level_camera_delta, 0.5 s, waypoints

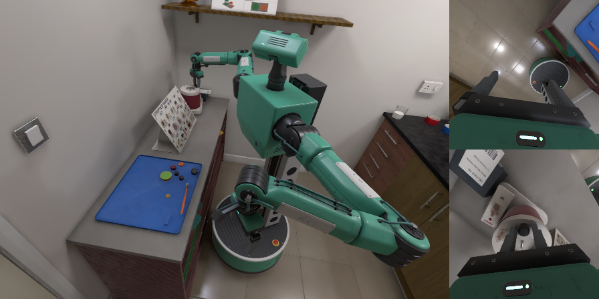R -176 692 1642, 0 100 0, 74 0 -68, 34. L 90 586 341, 0 100 0, -37 0 93, 110. Base. Camera 900, 4 63 77, 100 -7 0

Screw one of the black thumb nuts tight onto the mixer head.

R500499500500374500500 L500500500500500500500 B500500500
